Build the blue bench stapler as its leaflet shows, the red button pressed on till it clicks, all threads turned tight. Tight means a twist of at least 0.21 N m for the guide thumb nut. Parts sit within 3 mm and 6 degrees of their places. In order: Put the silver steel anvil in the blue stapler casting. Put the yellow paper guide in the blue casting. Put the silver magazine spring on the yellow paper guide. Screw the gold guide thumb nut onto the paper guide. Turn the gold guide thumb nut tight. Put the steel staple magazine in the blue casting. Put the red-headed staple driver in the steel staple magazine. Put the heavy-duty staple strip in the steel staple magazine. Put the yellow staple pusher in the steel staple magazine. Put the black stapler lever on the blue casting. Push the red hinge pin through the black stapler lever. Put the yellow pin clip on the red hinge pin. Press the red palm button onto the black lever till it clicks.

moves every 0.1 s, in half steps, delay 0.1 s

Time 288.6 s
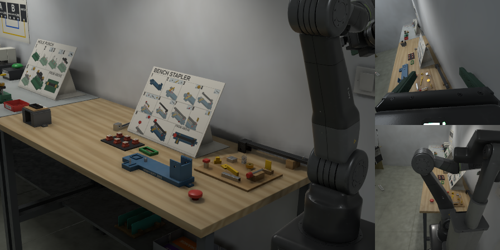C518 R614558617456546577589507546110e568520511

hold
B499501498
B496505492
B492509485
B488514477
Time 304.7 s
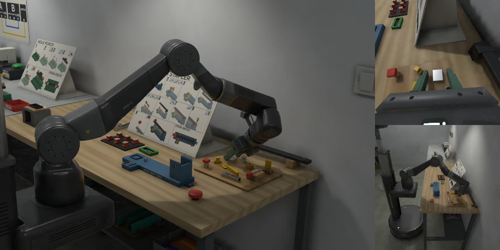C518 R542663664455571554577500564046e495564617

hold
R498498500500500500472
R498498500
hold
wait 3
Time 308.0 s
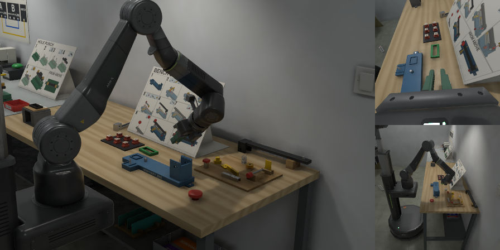C518 R487648663446566552574507567016e465533616

R500500498
R498498498500500500528
R500496498500502498500
R508492499497506494500
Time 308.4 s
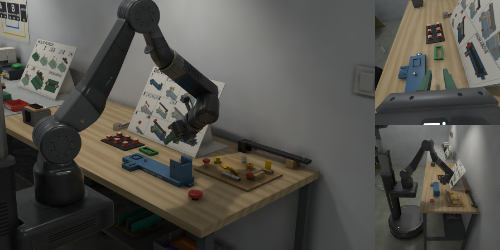C518 R486648663446566552574507567046e464533616

R522496496493512491500
R535504492491516487500
R543514490490518485500
R545522489488518485500
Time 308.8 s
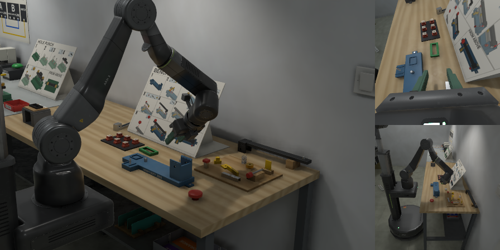C518 R493648662457573553580504560046e462531614

R537522492489516487500
R526520495491512489500
R514516497495508492500
R504510500498506496500
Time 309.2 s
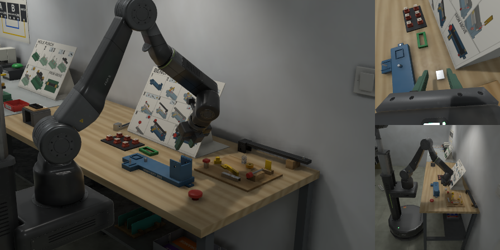C518 R500653661469580552586501550046e463532615

R500506500
hold
hold
hold
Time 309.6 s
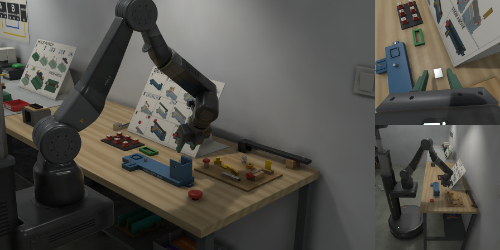C518 R501655661471581552587500549046e463532615

hold
R498502500500496500500
R498506500500492498500
R496510502498490498500
R496514502498488500500
R496518504500488500500
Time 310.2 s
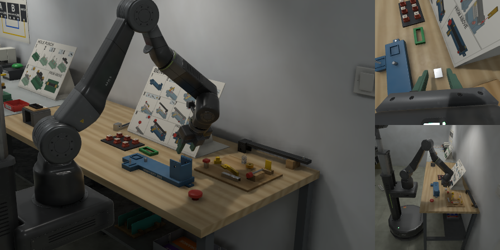C518 R500656661469581549584500554046e465534617

R494522505500490500500
R494526505500494500500
R495526507
R494522505
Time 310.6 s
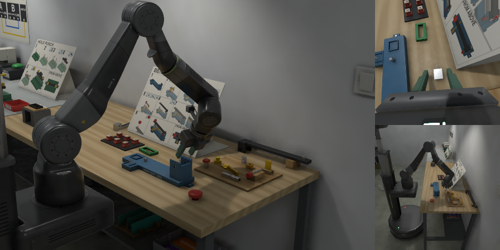C518 R500662662465581547581500559046e469538620

R496514502
R498508500
hold
hold
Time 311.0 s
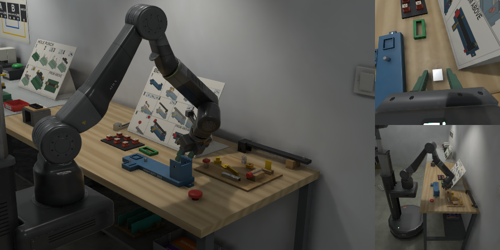C518 R499665663465581547581500559046e470539621

R498498500500500500472
hold
hold
hold
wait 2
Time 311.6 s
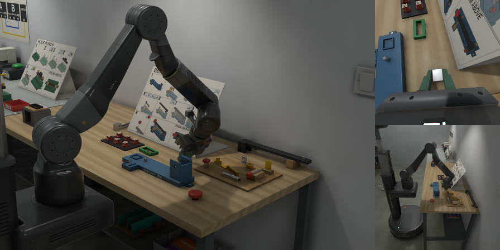C518 R499665663465581547581500559025e470539621

hold
hold
R498500498500500498490
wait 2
R496486498500498502500
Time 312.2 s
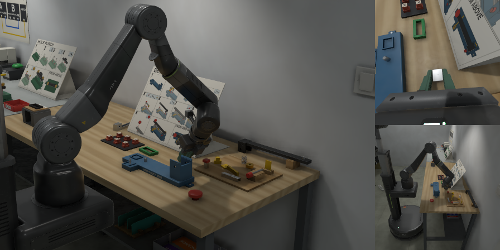C518 R499665663466581547581500559025e470539621

R488472499
R464464500500496504500
R438460500501494508500
R418462500501492508500
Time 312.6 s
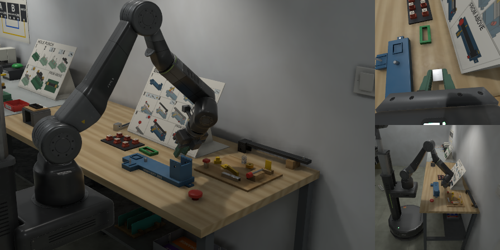C518 R492658663461580546579502561025e464534619

R406468501501492508500
R400476500499492510500
R400482500499492510500
R407492499501492508500
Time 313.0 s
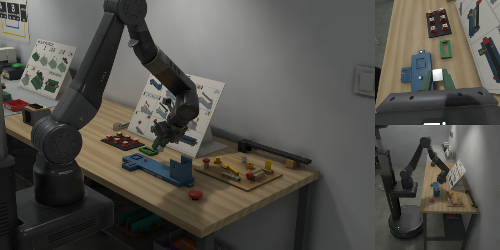C518 R471653663454577543575508566025e452527618

R419502498501492508500
R440512500499494508500
R460518500499496506500
R478516498
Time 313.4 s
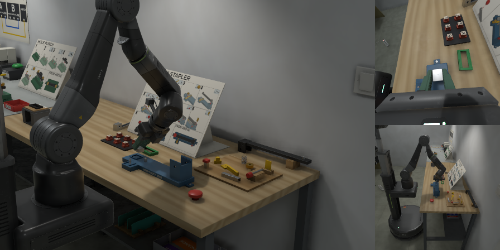C518 R457655663448575541571512569025e450527621

R492510499
R498506498
hold
hold
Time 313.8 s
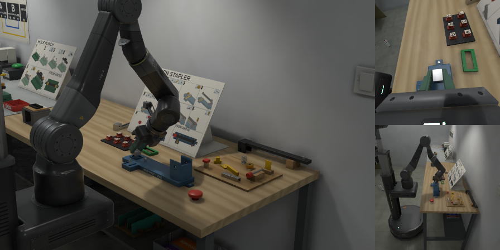C518 R456657663448575541571512569025e451528622

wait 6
R500500500
hold
hold
hold
R500500498
R500504498502498500500
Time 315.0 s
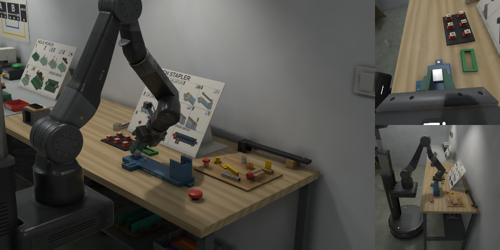C518 R456657663448575541571512569025e451528622

R500508498
R498508500
R500506500
R502502500
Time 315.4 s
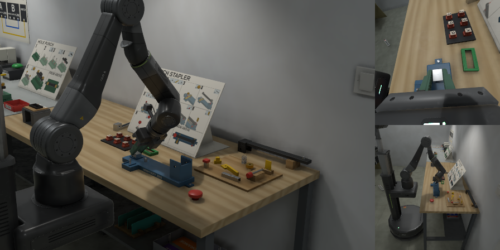C518 R456659663447574541570512570025e453529624

R506500497
R506500497
R506500497499500494500
R504502498501502486500
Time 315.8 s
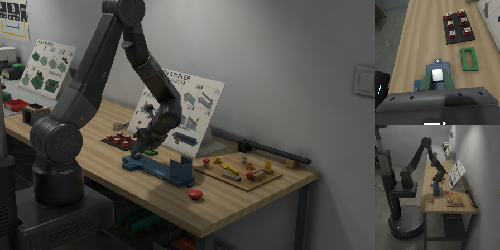C518 R457659663447575541571511570025e453529624

R504502498502502480500
R502502498502500478500
R502504498500500482500
R500504498499500490500
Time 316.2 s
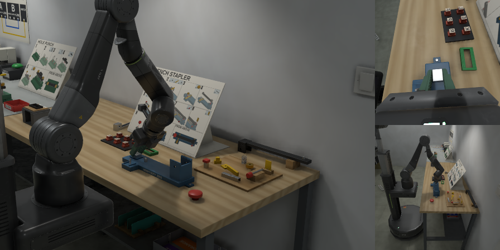C518 R456660663459581543572501569025e448526622

R500504498
R500502498
hold
hold
R500498498500500500500
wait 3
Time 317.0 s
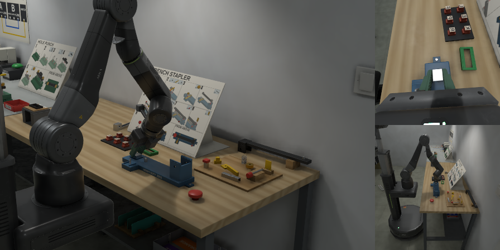C518 R456661663459581542572500569025e447526622

R500500500500500500513
hold
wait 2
R498498498
hold
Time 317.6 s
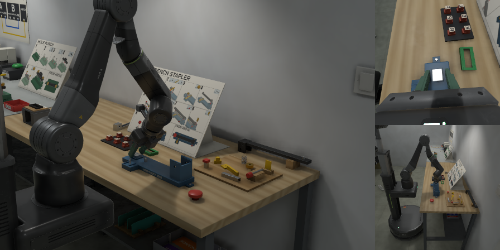C518 R456661663459581542572500569038e447526622

R500494498
R502484496500500498500
R511476491498500496490
R533472487493504493500
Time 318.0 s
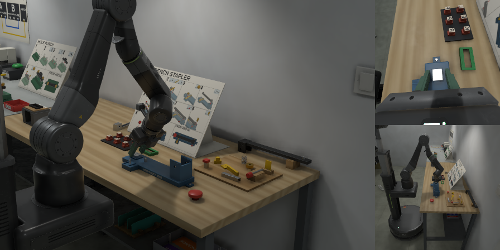C518 R457658663460582542572500569038e445524620

R560474482487510487500
R584478478484512485500
R600484474482510486500
R606488473482510486500
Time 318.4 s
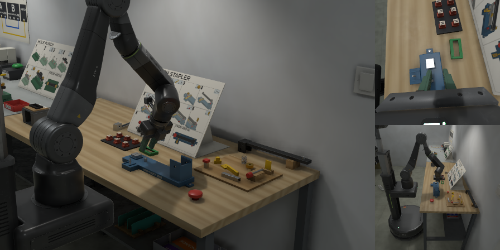C518 R472653658470588536577500564028e444523615

R606492473485512487500
R606494471485512487500
R606494471483510488500
R606496473483510488500
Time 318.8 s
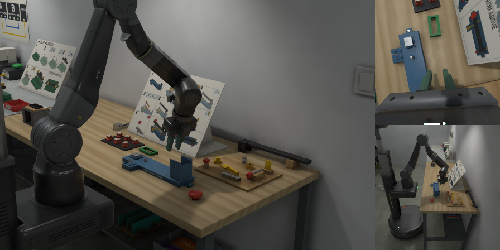C518 R496651653481595527582500558028e451525615

R606498473483510488500
R606500473483510488500
R604502474481510488500
R596504474481512490500
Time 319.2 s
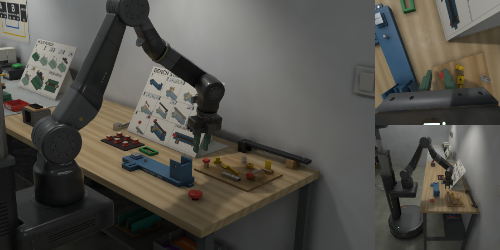C518 R520651647491598515586500551028e461531617

R582506478483510490500
R564510481485508491500
R543510488489508493500
R521508494493504495500
